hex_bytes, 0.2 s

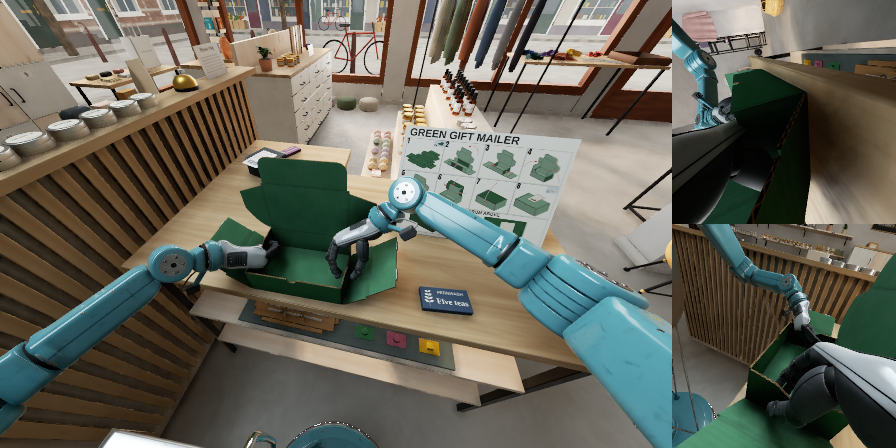R 23 448 288, -10 90 -43, -98 0 21, 20, tips 15 29 125, 21 65 126, 4 65 125. L -184 472 386, 17 53 83, -98 -1 20, 0, tips 15 -41 124, 22 -53 124, 4 -53 126. Base. Head 8 45. Camera 1327, 0 71 71, 100 0 0

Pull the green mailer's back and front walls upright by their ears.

8127726AF7DD7937F08107FF78D80180087580080087B800800800800800800800FFF800800800800800800800800800800800800800800
